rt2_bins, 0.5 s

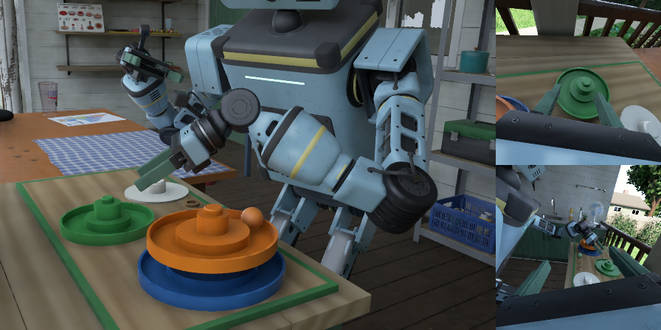R 293 -265 264, 33 94 -7, 89 -28 37, 110. L 581 28 115, 61 -55 -57, -67 -74 0, 64. Camera 1124 703 381, -75 -61 -27, -64 77 4

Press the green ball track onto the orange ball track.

0 128 128 128 128 128 128 0 139 97 116 128 127 116 106
